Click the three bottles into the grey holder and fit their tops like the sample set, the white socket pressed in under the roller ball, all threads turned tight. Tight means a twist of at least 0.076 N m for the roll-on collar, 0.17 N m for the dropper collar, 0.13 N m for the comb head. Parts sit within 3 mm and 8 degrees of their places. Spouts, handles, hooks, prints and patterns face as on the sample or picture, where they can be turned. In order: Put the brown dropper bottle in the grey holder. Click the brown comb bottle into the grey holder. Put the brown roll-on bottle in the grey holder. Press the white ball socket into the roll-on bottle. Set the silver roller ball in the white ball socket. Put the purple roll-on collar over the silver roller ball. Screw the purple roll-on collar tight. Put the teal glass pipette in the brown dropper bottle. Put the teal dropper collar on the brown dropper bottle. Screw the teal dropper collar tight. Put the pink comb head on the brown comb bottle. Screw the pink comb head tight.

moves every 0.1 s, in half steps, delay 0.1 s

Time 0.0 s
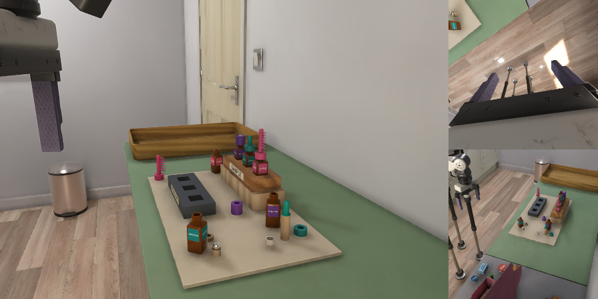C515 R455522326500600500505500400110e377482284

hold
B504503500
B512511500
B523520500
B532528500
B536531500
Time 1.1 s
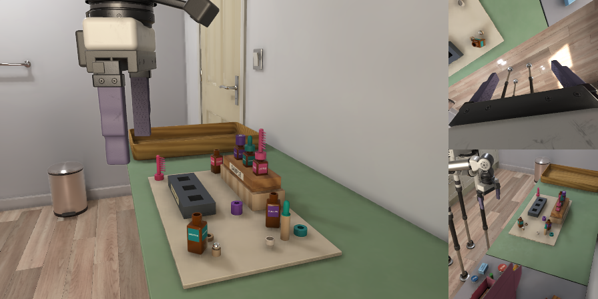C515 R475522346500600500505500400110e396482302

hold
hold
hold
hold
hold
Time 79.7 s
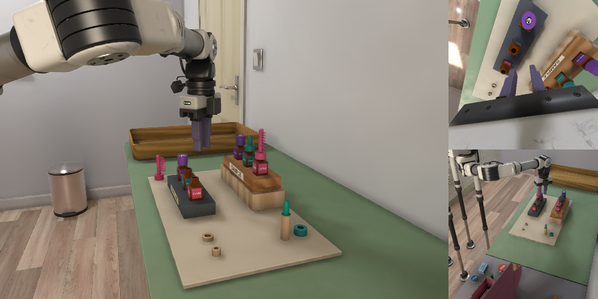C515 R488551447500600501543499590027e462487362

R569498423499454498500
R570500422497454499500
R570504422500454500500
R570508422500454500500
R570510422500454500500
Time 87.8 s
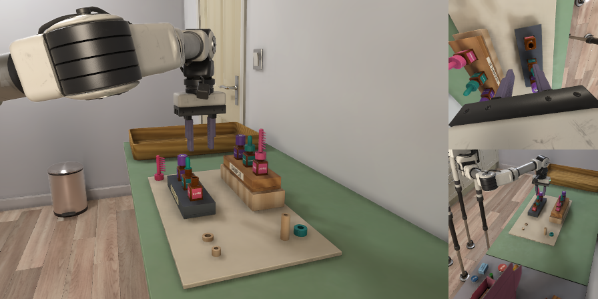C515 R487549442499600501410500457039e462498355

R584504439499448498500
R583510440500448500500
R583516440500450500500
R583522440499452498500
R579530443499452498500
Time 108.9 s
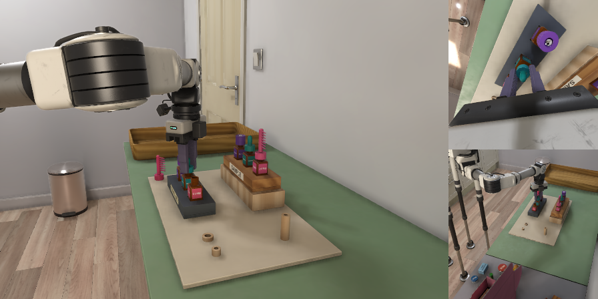C515 R477565450500600500551500586026e464502360

R498500501503610501500
R498500501502600499512
R498500501502564499500
hold
hold
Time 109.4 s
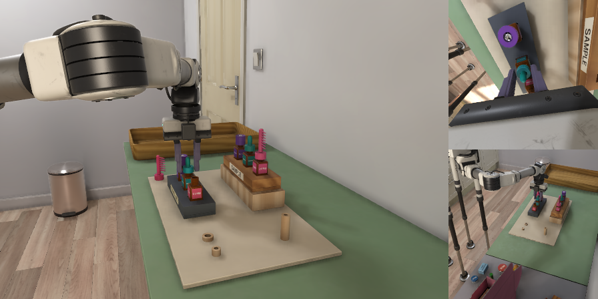C515 R477565450500600500597500523037e464499360

R501500502500492500500
R501500502500454500500
R500500500500414500500e502516499
R499500498500394500500
R500500500500388500500
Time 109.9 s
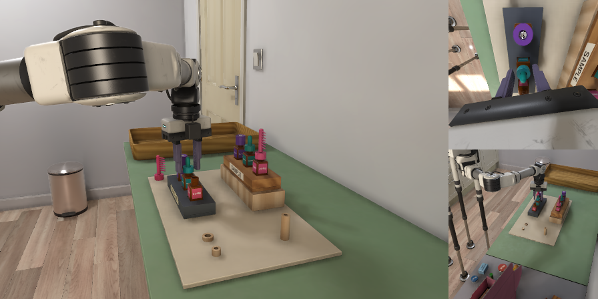C515 R477565450499600501579500561038e464500360

R500500500500388500500
R500500500500388500500
R502500499500388500500
R500500500500388500500
R500500500500390500500e502518499
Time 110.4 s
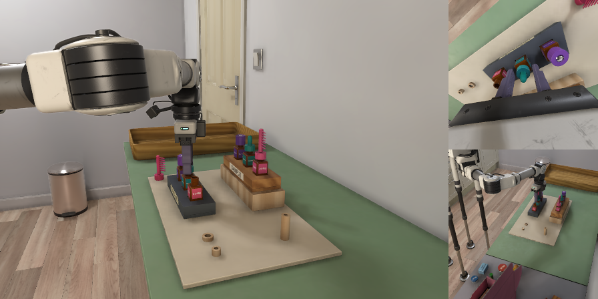C515 R477565450499600500486500599038e464503360

R500500500502390499500
R500502500502388499500
R500500500500388500500
R500500500500388500500
R500500500500388500500
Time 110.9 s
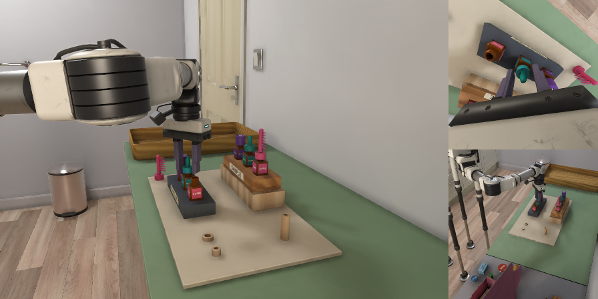C515 R477565450499600500407499538038e465506360

R500500500500388500500
R500500500500390500500
R500500500500390500500
R500500500500388500500
R500500500500388500500e501514502
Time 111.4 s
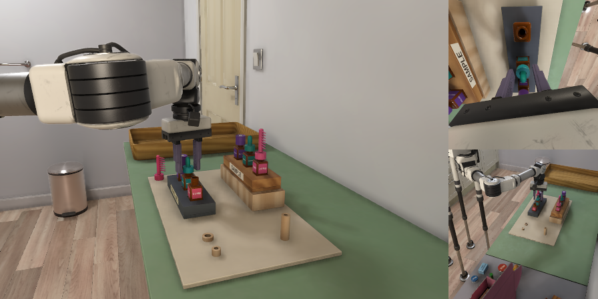C515 R477565450499600500421500439038e465507360

R500500500500398500500
R500500500500436500500
hold
R500500500500496500500
R500500500500500500484
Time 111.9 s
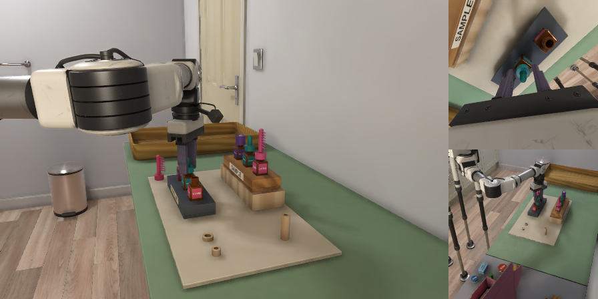C515 R477565450500600500469500405038e465509360

hold
hold
hold
hold
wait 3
R500500500500534500500
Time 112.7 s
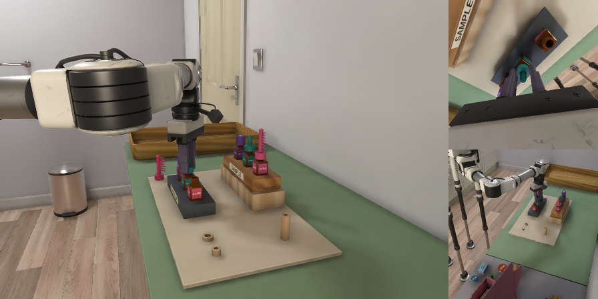C515 R477565450500600500469500405026e465509360

R500500500500572500500
R500500500500594500500
R500500500500604500500
R500502500500610500500
R500502500500612500500
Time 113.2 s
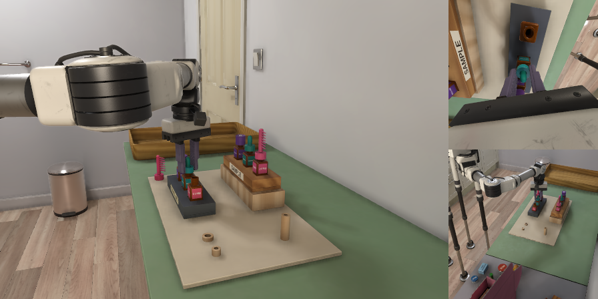C515 R477565450500600500418500443026e465508360

R500502500500612500500e500500500
R500502500500612500500
R500504500500612500500
R499504498500610500500
R499504498500610500500
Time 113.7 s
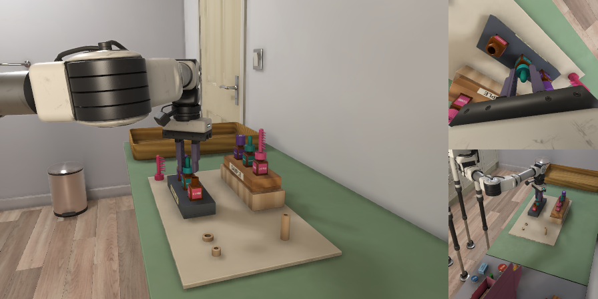C515 R477566450500600500410500543026e465506360

R497504499500612500500
R497506499500612500500
R497506499500612500500e500500500
R497506499500612500500
R498506501501610502500
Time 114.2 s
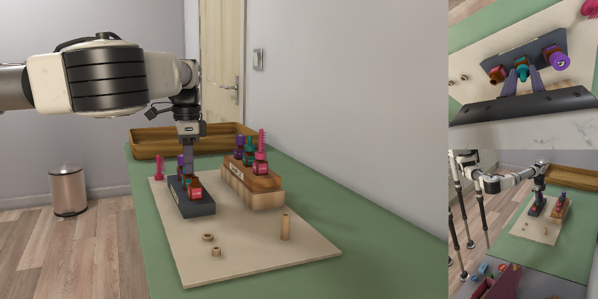C515 R477566450500600500492500600026e464504360

R498506501501610502500
R498506501500610500500
R498506501500600500500
R498506501501584502500
R498506501501550502500
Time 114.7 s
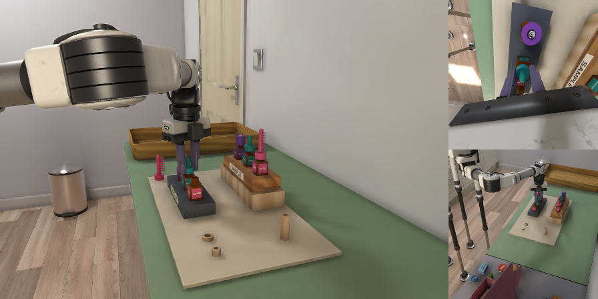C515 R477566450500600500579500561026e464501360

R500506500500520500500
hold
hold
R500504500500524500500
R500504500500544500500e501504502
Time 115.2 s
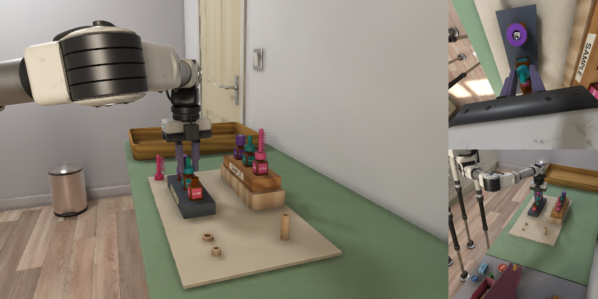C515 R477566450500600501591500542026e464500360

R499504498500534500500
hold
hold
R499504498498502501492
hold
hold
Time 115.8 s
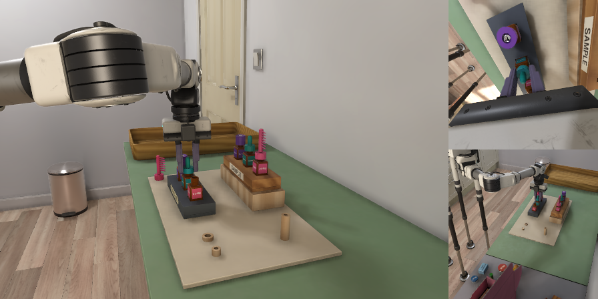C515 R477566450500600501597500522025e464501360

hold
hold
R499504498500510500504
R499504498500518500500
R499504498500516500500
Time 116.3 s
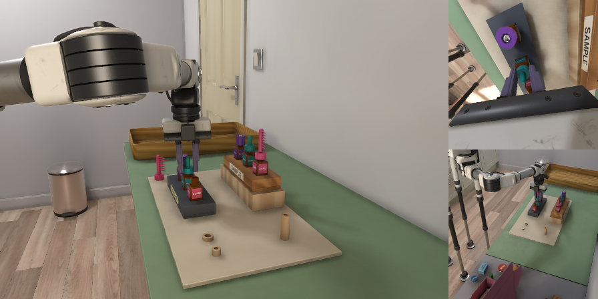C515 R477566450500600501598500520025e464501360

hold
hold
hold
hold
R499504498498502501512
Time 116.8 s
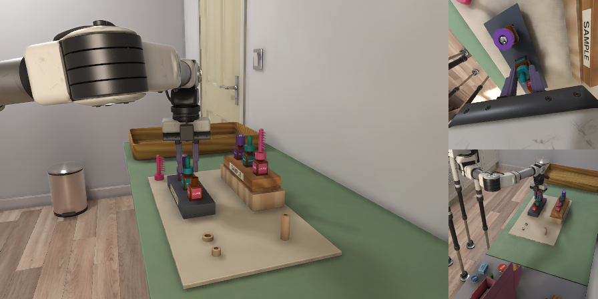C515 R477566450500600501599500514025e464500360

hold
hold
hold
R501490502
R501476502
R500460500
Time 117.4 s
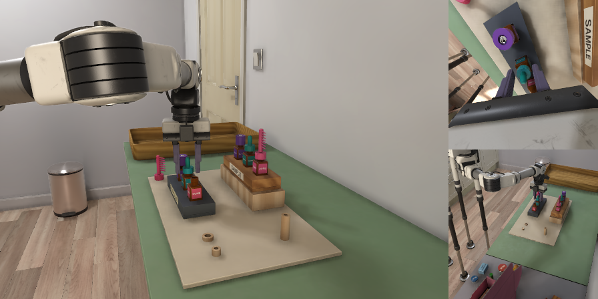C515 R477566450500600500599500513037e464500360

R499448498
R495446506500490500504
R484454523500476500500
R467468547500452500500
R450484571500426500500
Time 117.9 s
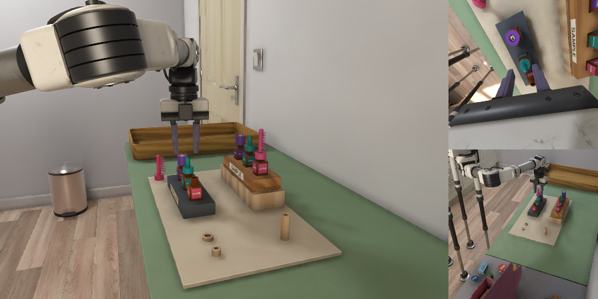C515 R475553452500600500598500521037e463494362

R439500584500410500500
R434512587500404500500e516524586
R435524586500406500500
R439536584501410502500
R450544569501424502500
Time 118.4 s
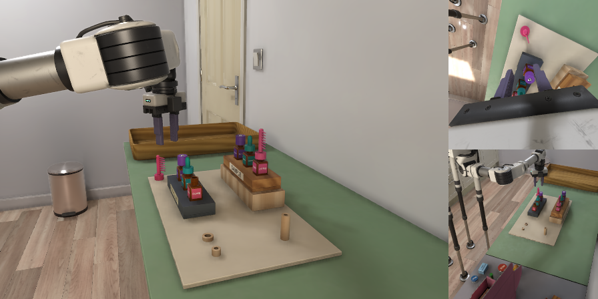C515 R459554473500600500552500585041e467497383

R466548546502450499500
R483536524502474499500
R492516510500490500500
R499502503
hold
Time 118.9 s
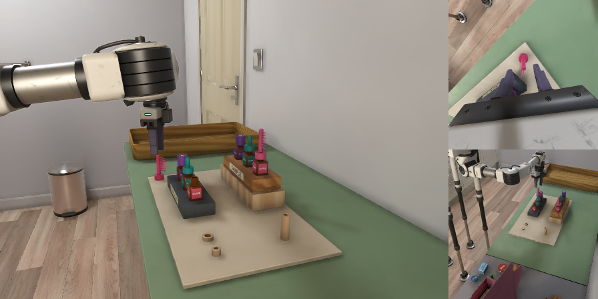C515 R451563484499600500513500599041e468503395

hold
R502514499
R502530499
R502548499
R500560500
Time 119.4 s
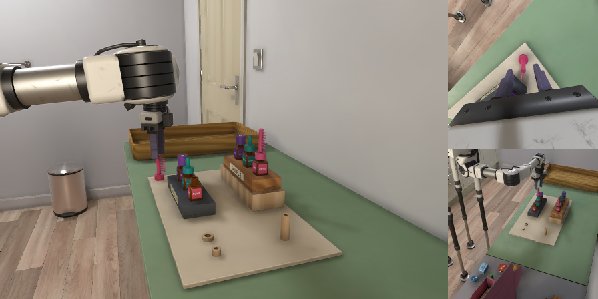C515 R451568484500600500513500599041e468504395

R500560500
R500552500
R500544500
R500534500
R499518498
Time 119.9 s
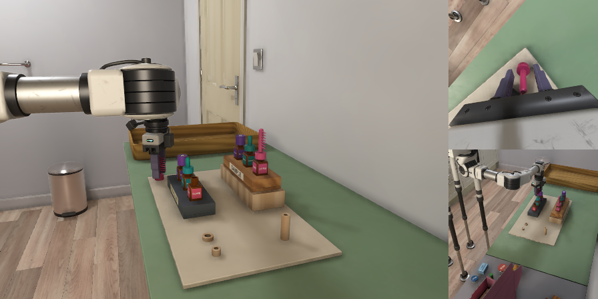C515 R451582484499600500513500599041e468511396

hold
R500500500
R500500500500500500481
hold
hold
hold
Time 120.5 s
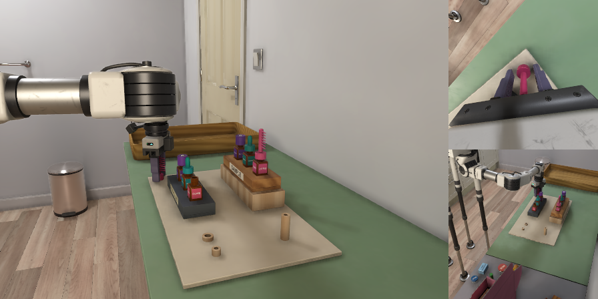C515 R451583484499600500513500599041e468513396

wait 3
R500500500500500500495
hold
hold
R502472499500494500500
R505442494500484500500e501476487
R512420482500456500500e502470474
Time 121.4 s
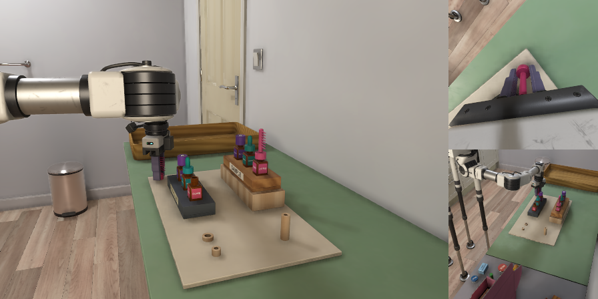C515 R451581484499600500512500599026e468512395

R517414471500430500500
R521422464500412500500
R523442460500404500500
R526454460500400500500
R525464459498400501500
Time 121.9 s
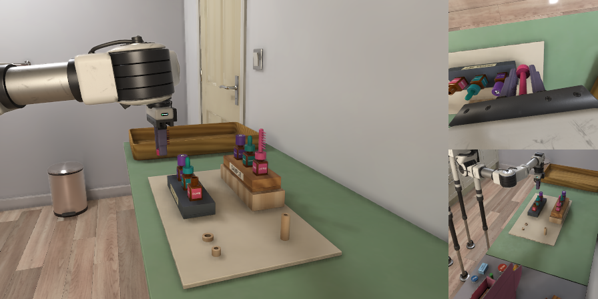C515 R456561476500600501449499586026e468503386

R525472459500400500500e497502461
R525476459500400500500e497508461
R525480459500400500500e497508463
R526484460499400498500e497508463
R523488460499398498500
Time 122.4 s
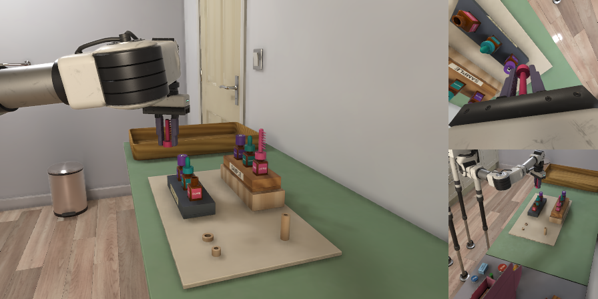C515 R463553465499600501400499510026e467503374

R523490460500398500500
R525492459500400500500
R526494460498400501500
R526496460498400501500e489486464
R525500459500400500500e487482460
